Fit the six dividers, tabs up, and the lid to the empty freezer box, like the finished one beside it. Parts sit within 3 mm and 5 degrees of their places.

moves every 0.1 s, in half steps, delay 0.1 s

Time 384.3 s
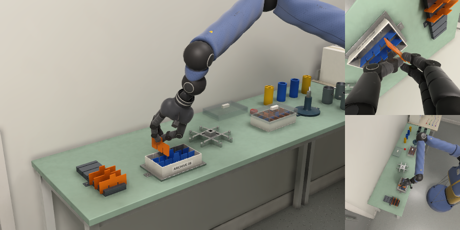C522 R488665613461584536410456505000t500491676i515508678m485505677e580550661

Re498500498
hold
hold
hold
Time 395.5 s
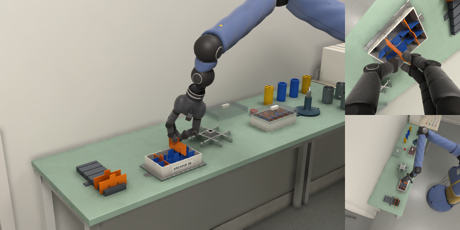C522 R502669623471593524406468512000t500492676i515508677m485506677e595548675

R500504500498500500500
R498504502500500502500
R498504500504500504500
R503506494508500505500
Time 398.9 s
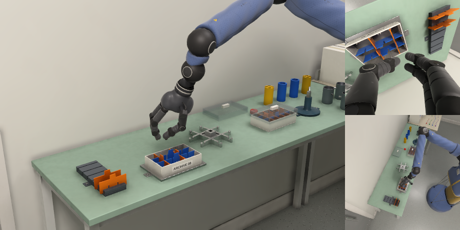C522 R486662613460591514411465472010t500483677i515515678m485516678e594545672

R423500449500440500500e479528494
R423502449500440502500e475524487
R423502449500440502500e468524480
R425502452500442500500e461522472
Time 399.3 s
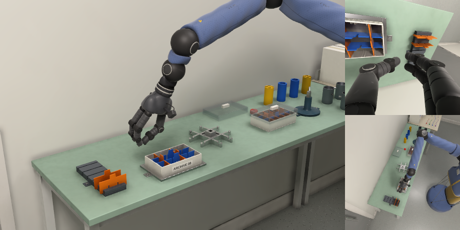C522 R469662603458591496432466435010t500483677i515515678m485516678e588549668

R425504452498442500500e454522463
R425508450500442502500e449522454
R425516452500442502500e440528443
R431534454500446500500e436536437
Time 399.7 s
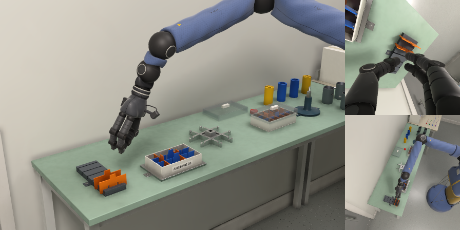C522 R452664592464591479466466412010t500483677i515515678m485516678e578552660

R442550462500454500500e438544437
R463554474500470502500e456542457
R485550490500488502500e478540484
R500536498
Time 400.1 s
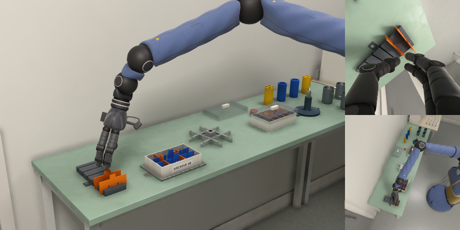C522 R441675586473591469492466406010t500483677i515515678m485516678e566559647

R504524498
R502512498
hold
hold
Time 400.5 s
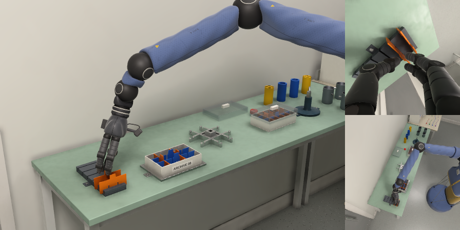C522 R441680586472591469493466406010t500483677i515515678m485516678e565563647

hold
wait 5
R502500496t500505500i500496500m500496500
R504502496
Rt500506500i500496500m500496500
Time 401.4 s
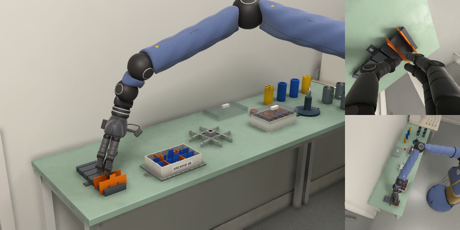C522 R441680586472591469493466406007t500485677i515514678m485514678e565563647

Rt500506500i500495500m500495500
Rt500504500
Ri500496500m500495500
Rt500503498i500499499m500499499
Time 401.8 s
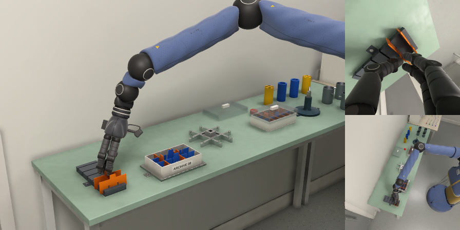C522 R441680586472591469493466406000t500491677i515509678m485509678e565563648

Rt500505497i500497498m500498498
R500490498t500506497i500497498
R502478498i500496498m500498499
R504462498
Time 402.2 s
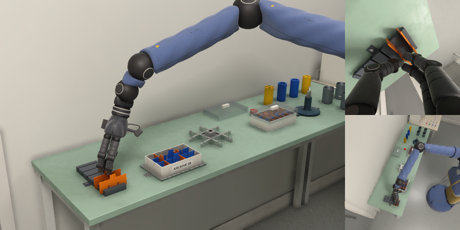C522 R441679586472591469493466406000t500493676i515509678m485508676e565563648

R508448501500504500500
R531438515500520500500t500503499
R555436532500538500500e554462556
R576448544500550500500e565468567
